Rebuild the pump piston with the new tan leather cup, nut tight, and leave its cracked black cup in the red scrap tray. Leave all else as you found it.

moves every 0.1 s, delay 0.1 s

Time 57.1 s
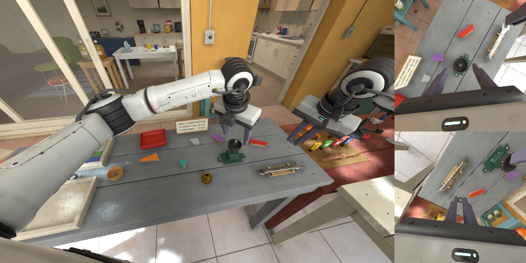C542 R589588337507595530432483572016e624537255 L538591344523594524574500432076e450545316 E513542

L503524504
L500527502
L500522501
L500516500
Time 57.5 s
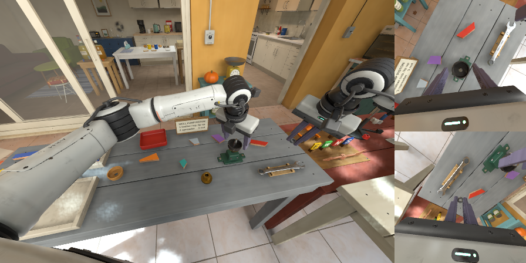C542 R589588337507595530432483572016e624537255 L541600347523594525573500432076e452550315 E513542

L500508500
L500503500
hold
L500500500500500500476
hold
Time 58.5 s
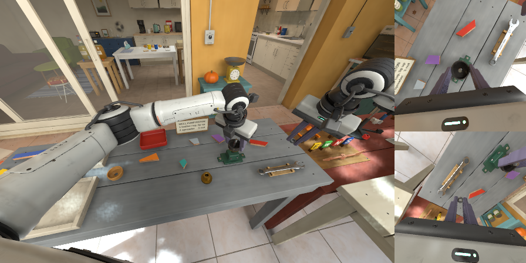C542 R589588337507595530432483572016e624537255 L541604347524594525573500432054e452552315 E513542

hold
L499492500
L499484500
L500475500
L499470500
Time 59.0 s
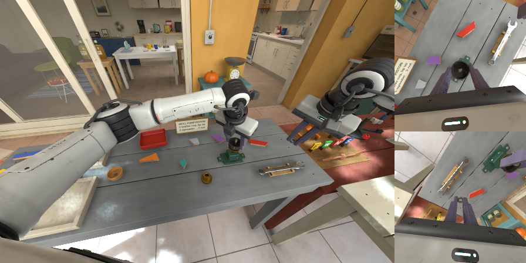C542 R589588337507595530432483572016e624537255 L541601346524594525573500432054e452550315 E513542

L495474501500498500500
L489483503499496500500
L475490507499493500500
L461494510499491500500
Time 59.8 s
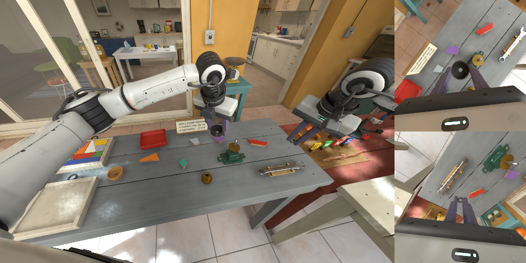C542 R589588337507595530432483572016e624537255 L518588352519594528584499446054e435545317 E513542

L450503513500490500500
L450504513500490500500
L450506513500491501500
L450507513500491501500
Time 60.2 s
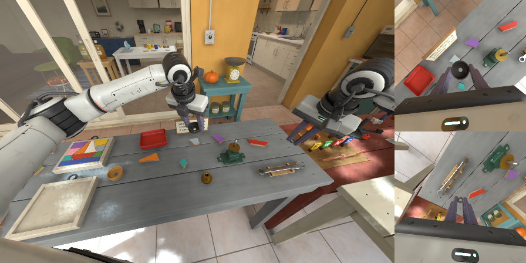C542 R589588337507595530432483572016e624537255 L496590358514594530591499459054e418546313 E513542

L450508513500491501500
L451510513500491500500
L451513513500491500500
L452515513500490501500
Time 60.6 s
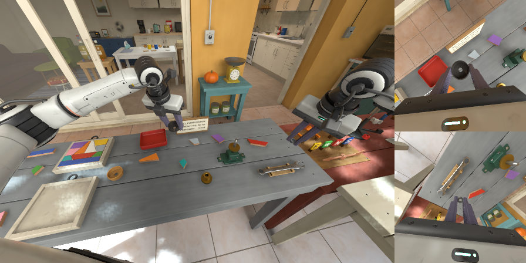C542 R589588337507595530432483572016e624537255 L473593364510594532596500472054e403548307 E513542

L454520512501490501500
L457525511501490500500
L466530508501490500500
L477531506501491500500
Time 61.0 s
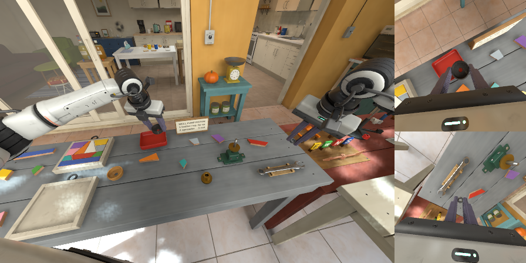C542 R589588337507595530432483572016e624537255 L453602369505594533599500487054e392551299 E513542

L489525503
L497517501500498500500
L500508500
hold
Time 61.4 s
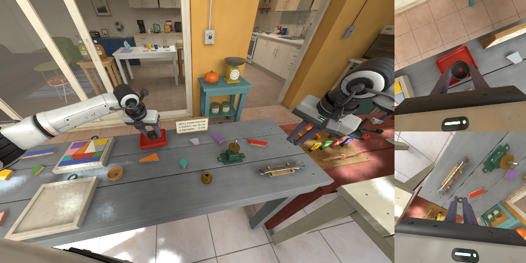C542 R589588337507595530432483572016e624537255 L446613371502594534600500496054e390554296 E513542

hold
hold
hold
L496498505
L492498509
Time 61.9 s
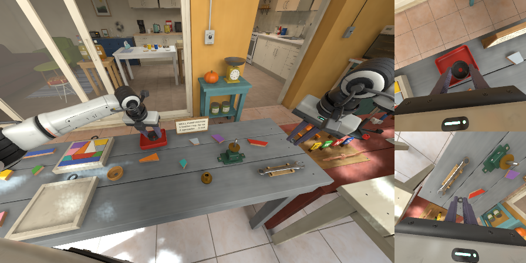C542 R589588337507595530432483572016e624537255 L446614371502594534600500496054e390554296 E513542

L492504509501500500500
L494510507
L497516504
L500518502
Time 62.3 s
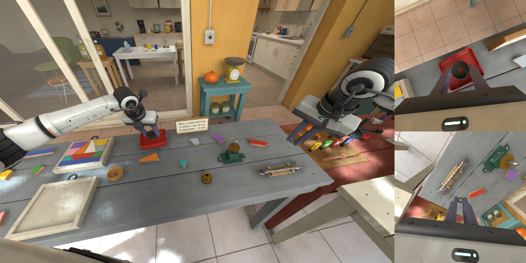C542 R589588337507595530432483572016e624537255 L443616375502594535600500496054e390555296 E513542

L500517500
L500512499500500500513
L500506499
L500502500
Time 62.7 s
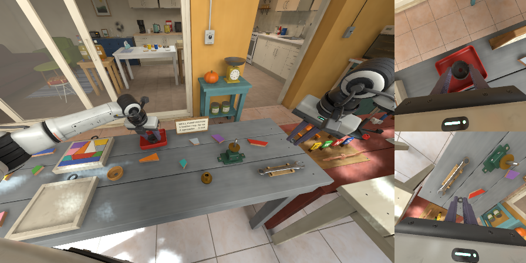C542 R589588337507595530432483572016e624537255 L443623375502594535600500496054e391557296 E513542

hold
hold
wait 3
L500491500
L500482500500500500517
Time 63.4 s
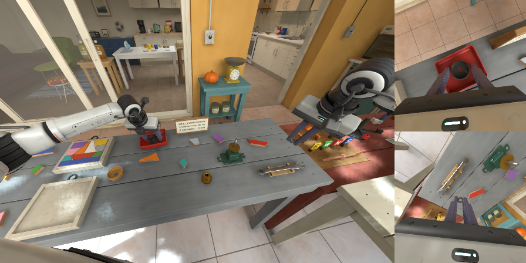C542 R589588337507595530432483572016e624537255 L443623375502594535600500496067e391557296 E513542

L499478498
L497477494
L490480481e486488489
L482485466499501501500e474484477
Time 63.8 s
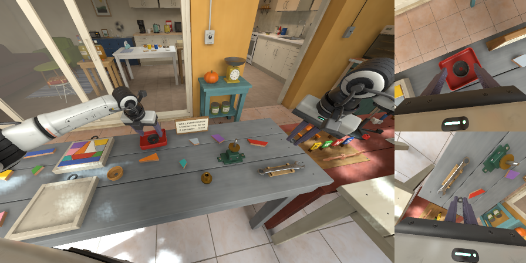C542 R589588337507595530432483572016e624537255 L443615374502594535600500496084e389554295 E513542

L477490456e470486469
L476495452498501500500e469486463
L475498451
L475500451498501500500
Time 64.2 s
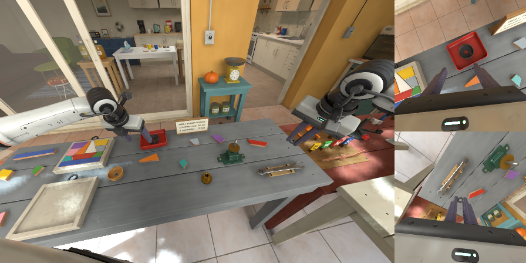C542 R589589337507595530432483572016e624537255 L435610358501594535600501495084e377548282 E513542

L475501451
L475503452498501500500
L479506458
L484509468
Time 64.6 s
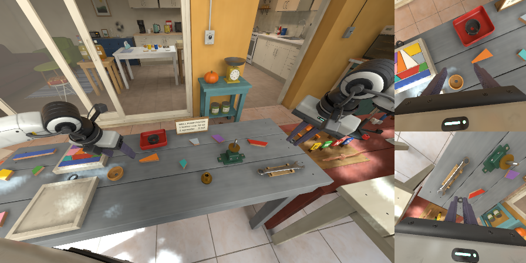C542 R589589337507595530432483572016e624537255 L422610334502594533600501493084e366539261 E513542

L491511482
L496511493499501500500
L499508498
L500503500499500500500
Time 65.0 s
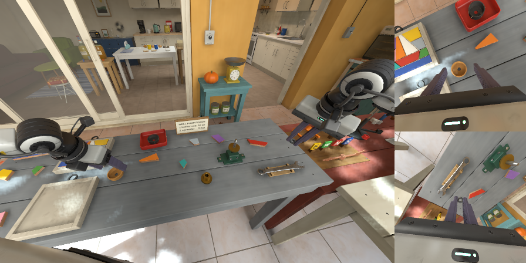C542 R589589338507595530432483572016e624537255 L418614325502595532600500493084e364533251 E513542

hold
hold
hold
L496504501500500500492
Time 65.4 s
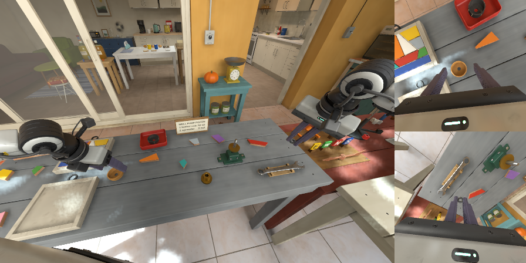C542 R589589337507595530432483572016e624537255 L418615324502595531600500492084e364534252 E513542

L494509502
L496515502
L499520501
L500518500
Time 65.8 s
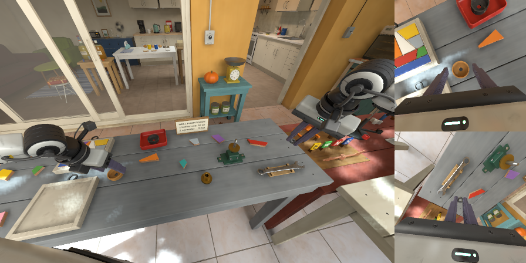C542 R589589337507595530432483572016e624537255 L416620325502595531600500492076e365534252 E513542

L500513500
L500507499
hold
hold
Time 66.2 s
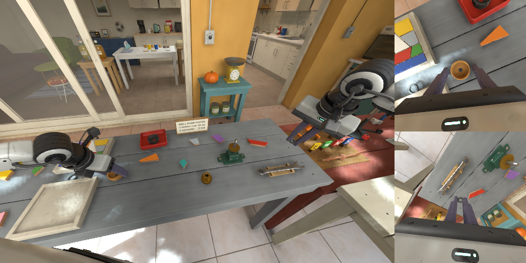C542 R589589337507595530432483572016e624537255 L416625325502595531600500492076e365535254 E513542

L500500500500500500476
hold
hold
hold
hold
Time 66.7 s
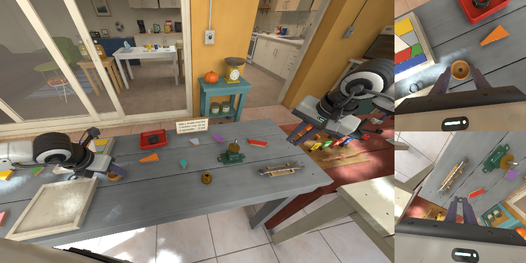C542 R589589337507595530432483572016e624537255 L416625325502595531600500492057e365535254 E513542

hold
hold
hold
L500492500
L502482501
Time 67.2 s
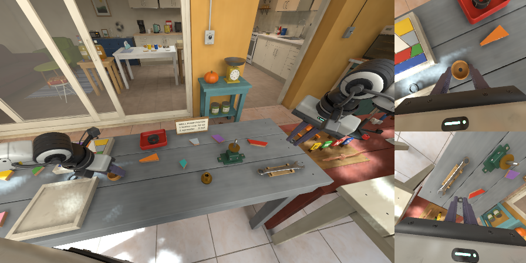C542 R589589337507595530432483572016e624537255 L416625325502595531600500492054e365535254 E513542

L508469502500503500500
L516460503499506500500
L527461504499508500500
L537466506499508500500
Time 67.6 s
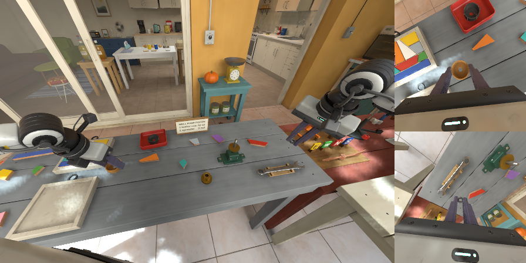C542 R589589338507595530432483572016e624537255 L421610326504595531599500486054e365534253 E513542

L543472508499507500500
L546477508499507500500
L548481508500507500500e522516549
L549484509500507500500e527512549
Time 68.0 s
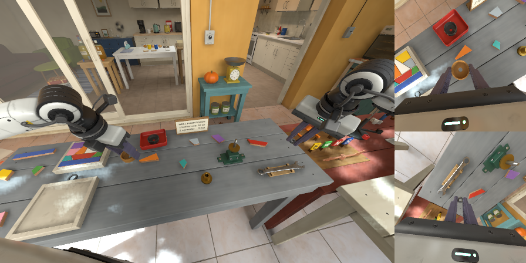C542 R589589337507595530432483572016e624537255 L438599329507596529597500476054e370542270 E513542

L550486509500507500500e535510550
L551488509500507500500
L551490509500507500500
L551491508500506499500
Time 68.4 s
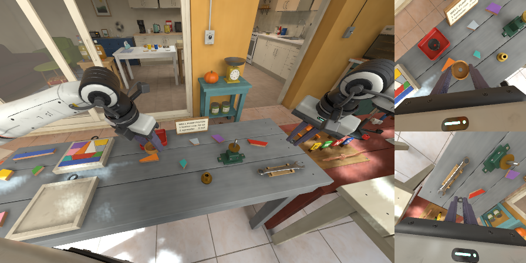C542 R589589337507595530432483572016e624537255 L463592333510596528593501464054e385547292 E513542

L552492508500507499500
L552493509500507499500
L552494509501507499500
L552496509501507500500
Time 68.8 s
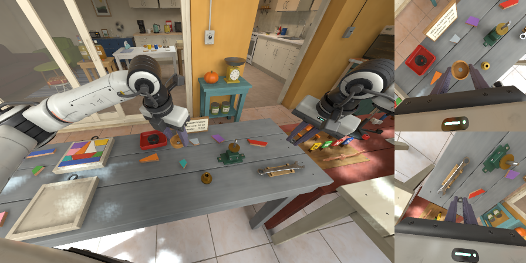C542 R589589337507595530432483572016e624537255 L486588337513596526589500455054e405548307 E513542

L552496509501507499500
L552497509501507499500
L552498509501507499500
L552499509501507499500
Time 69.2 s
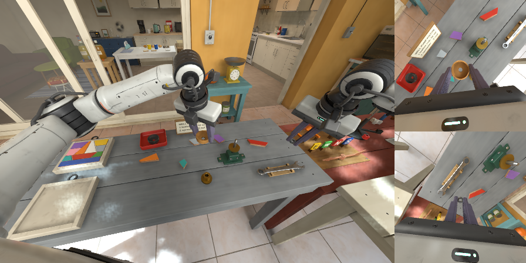C542 R589589337507595530432483572016e624537255 L510587341516596525584500446054e426547315 E513542

L552500509501507499500
L550501509501507499500
L545503508501507498500
L536505507501507498500
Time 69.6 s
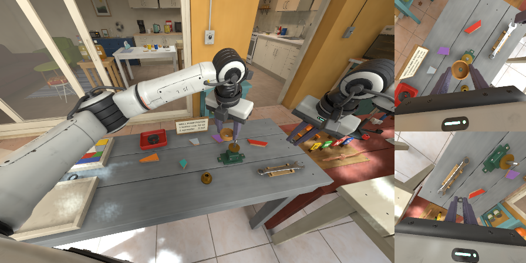C542 R589589337507595530432483572016e624537255 L532587345518596523577500437054e446544317 E513542

L521507505501505499500
L509508502
L502506501501501499500
hold
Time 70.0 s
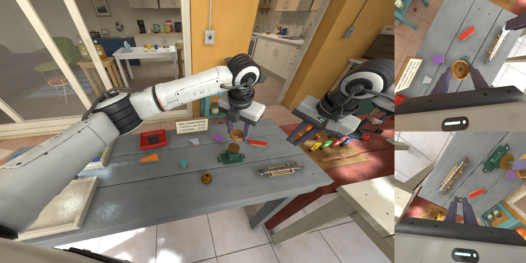C542 R589589337507595530432483572016e624537255 L541590346521595523574500432054e455544316 E513542

hold
L500500500
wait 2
L500505500
L501512499
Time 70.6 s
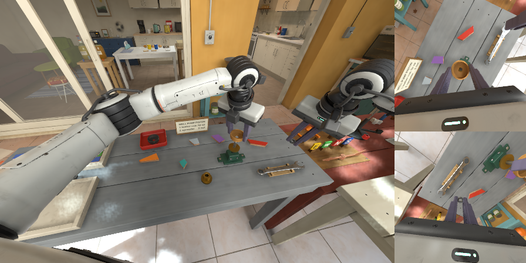C542 R589589337507595530432483572016e624537255 L541591346521595523573500432054e455545316 E513542

L500517499499500500500
L500518500
L500519501
L500519500
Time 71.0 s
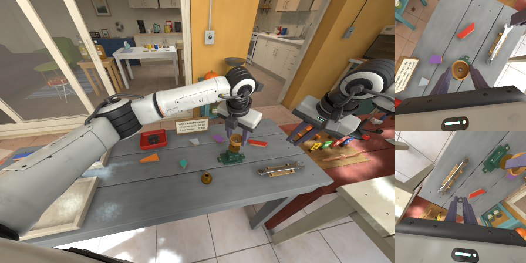C542 R589589337507595530432483572016e624537255 L541597346521595522573499432054e454548315 E513542

L500516500
L500512500
L500507500
hold
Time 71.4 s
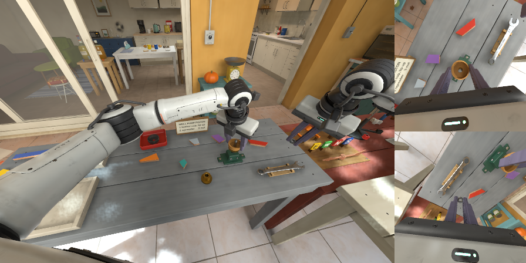C542 R589589337507595530432483572016e624537255 L541604346521595522573500432054e454552315 E513542

hold
L500500500500500500516
hold
hold
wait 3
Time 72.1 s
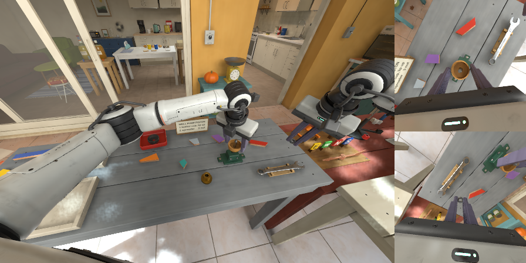C542 R589589337507595530432483572016e624537255 L541605346521595522573500432070e454552315 E513542

hold
hold
L500492500
L500484500
L500477500
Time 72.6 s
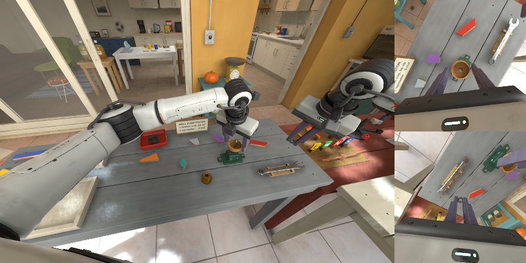C542 R589589337507595530432483572016e624537255 L541602346521595522573500432070e454551315 E513542

L499474499500500500486
L493477494
L484485487500499500500
L474493478
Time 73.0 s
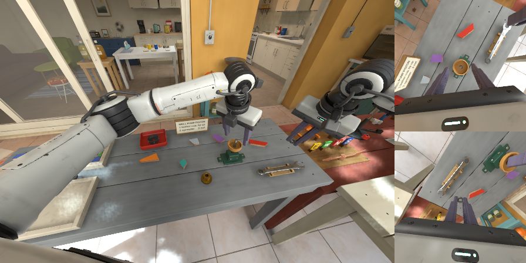C542 R589589337507595530432483572016e624537255 L538592344522595523573500432070e453546316 E513542

L466499470500499500500
L462506467
L462512468500499500500
L464520469
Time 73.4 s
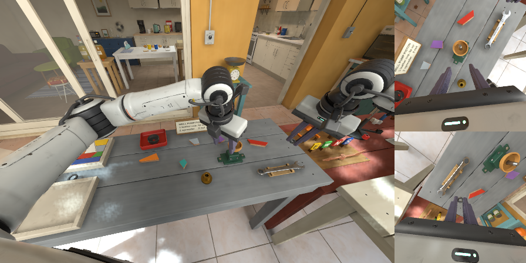C542 R589589337507595530432483572016e624537255 L524593331522594524574500433056e438549316 E513542

L468527472499499501500
L477533479499498501500
L486534487
L493527494
